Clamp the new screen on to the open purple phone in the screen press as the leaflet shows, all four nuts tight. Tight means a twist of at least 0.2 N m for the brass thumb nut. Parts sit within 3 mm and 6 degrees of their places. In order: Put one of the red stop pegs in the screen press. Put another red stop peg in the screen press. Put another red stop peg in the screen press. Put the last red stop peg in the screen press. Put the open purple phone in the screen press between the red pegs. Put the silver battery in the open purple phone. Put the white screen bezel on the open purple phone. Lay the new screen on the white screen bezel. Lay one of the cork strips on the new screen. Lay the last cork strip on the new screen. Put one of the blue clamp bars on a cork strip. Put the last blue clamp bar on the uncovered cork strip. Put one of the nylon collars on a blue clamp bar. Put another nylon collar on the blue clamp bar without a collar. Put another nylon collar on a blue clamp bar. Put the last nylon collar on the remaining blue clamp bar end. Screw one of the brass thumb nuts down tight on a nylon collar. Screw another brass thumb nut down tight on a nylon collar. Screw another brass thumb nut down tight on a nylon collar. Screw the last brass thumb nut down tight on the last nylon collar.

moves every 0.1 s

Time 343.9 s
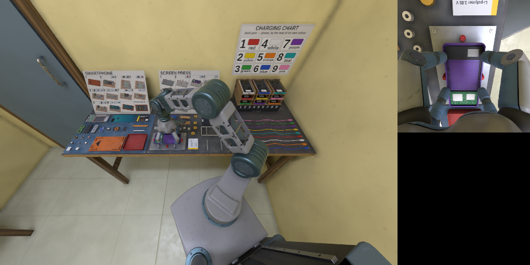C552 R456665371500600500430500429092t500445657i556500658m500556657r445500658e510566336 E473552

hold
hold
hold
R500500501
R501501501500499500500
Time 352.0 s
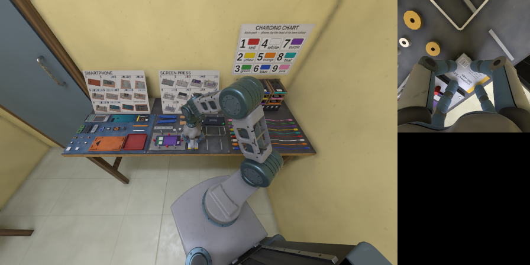C552 R491671368500600500500500400057t500470658i531500658m500546658r471500658e530560329 E473552

R492477501500509500500e504497492
R482468502500522500500
R474469502500533500500
R468480503500540500500
R466490504499544500500
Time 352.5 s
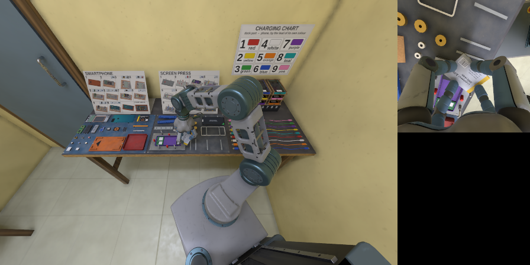C552 R481659369500600501457500410057t500470658i531500658m500546658r471500658e529559328 E473552

R465496503499544500500
R465500503500544500500
R465502503500544500500e477511510
R466508504500543500500e477514510
R469517503500541500500e475516511
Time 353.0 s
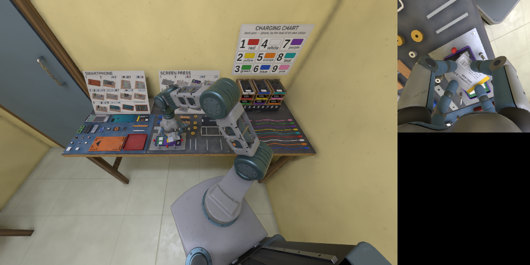C551 R463659371500600500405500469057t500470658i531500658m500546658r471500658e516564334 E473552

R476523502500532500500e478515510
R487522501500518500500
R496516501
R499507501501501501500
R500501500
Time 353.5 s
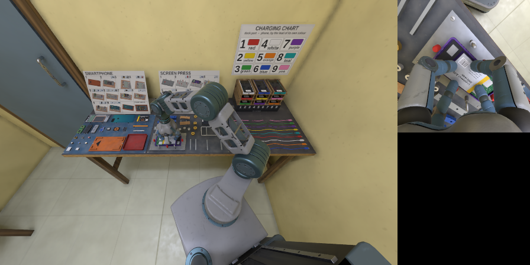C552 R456668372500600500400500499057t500470658i531500658m500546658r471500658e509569337 E473552

hold
hold
R500500500
R501501501
R501503501500501500500
R501504501
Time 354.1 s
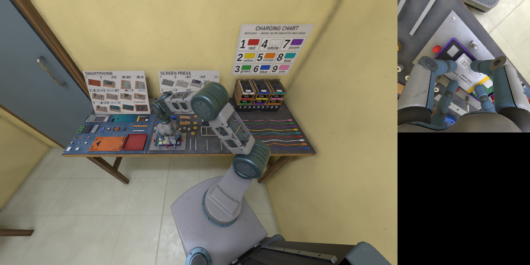C552 R456669372500600500400500500057t500470658i531500658m500546658r471500658e509569337 E473552

R500505500
R500505500
R500504500
hold
hold
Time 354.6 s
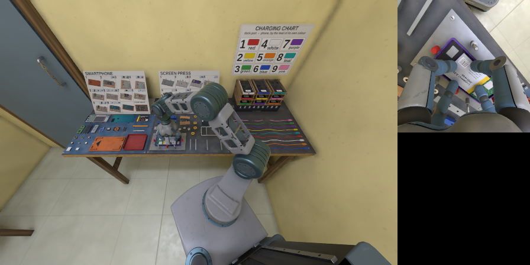C551 R456670372499600500400499500057t500470658i531500658m500546657r471500658e509570337 E473552

R500500500500500500500
hold
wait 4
R500498500500500499500
R500496500
hold
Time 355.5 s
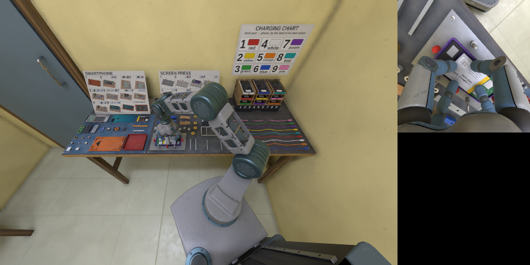C552 R456669372500600500400500500057t500470658i531500658m500546657r471500658e509569337 E473552

hold
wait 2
R500501500499499500500
R501502500
R501503501
R500504500
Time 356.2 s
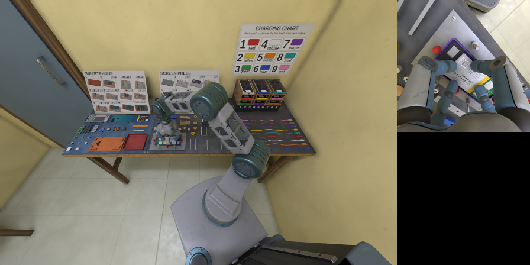C552 R456670372500600500400500499057t500470658i531500658m500546657r471500658e509570338 E473552

R500503500
hold
R500500500
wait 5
Rt500496499i503500500m500504500r497500500
Rt500497499
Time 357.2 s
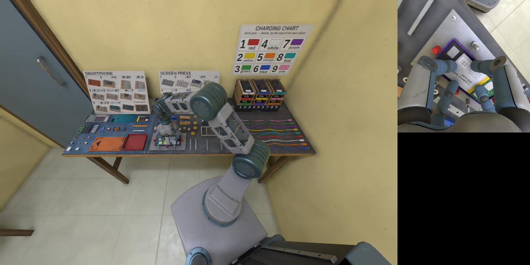C552 R456671372500600500400500499057t500469658i531500658m500546657r471500658e508570338 E473552

Rt500497499
Rt500497500m500502500r497500500
Rt500498501m500499500r496500501
Rt500499501m500499500
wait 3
R500490500
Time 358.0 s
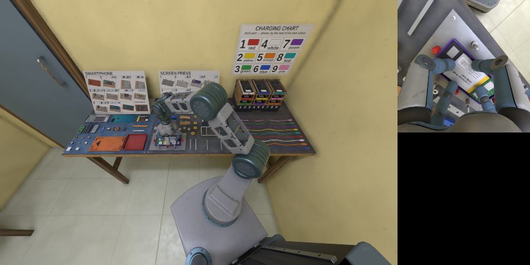C552 R456670372500600500400500499064t500465658i533500658m500548657r468500658e509570338 E473552

R500480500r496500502
R500476500t500501500r499500500
R500478500i501500500m500501500r501500499
R500486500t500502500
R500494500
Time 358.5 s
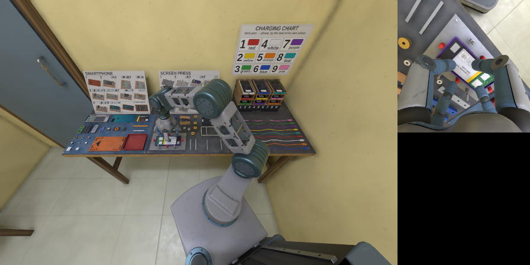C551 R456660372500600500400500499063t500467658i534500658m500549657r467500658e511566336 E473552

hold
hold
R506498502500498500500t500492500i507500500m500492500r491500500
R515496505500495500500t500480500i519500500m500504500r480500500
R532496509500491500500t500476500i523500500m500511500r475500500
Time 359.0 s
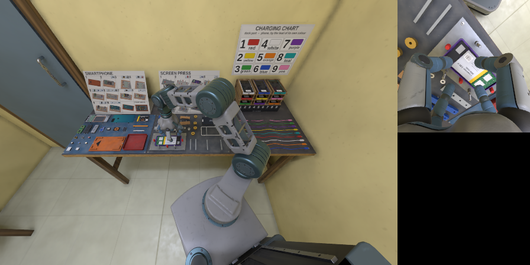C552 R459659373500600500400500496068t500459658i541500658m500546657r460500658e513565336 E473552

R545498512500486500500i518500499
R553499514500484500500r490500499
R556500516500483500500
R557500516500483500500e532496494
R557500516500483500500t500499500e531498494
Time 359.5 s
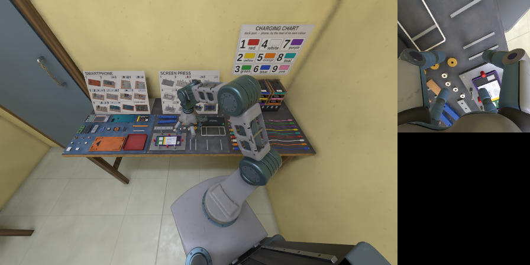C552 R489659382499600500407499464097t500442658i559500657m500558657r441500657e530561333 E473552

R557500515500483500500
R557500516500483499500
R557501516500483499500
R556504515500483500500
R551513514500484500500
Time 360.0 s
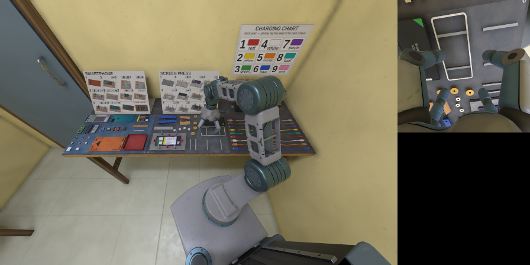C551 R519660390499600500422499437098t500441658i559500657m500558657r441500657e544560333 E473552

R544520513501486499500
R528522508501492499500
R512518503500497500500e504511506
R502511501500499500500e501508502
R500504500e500502499
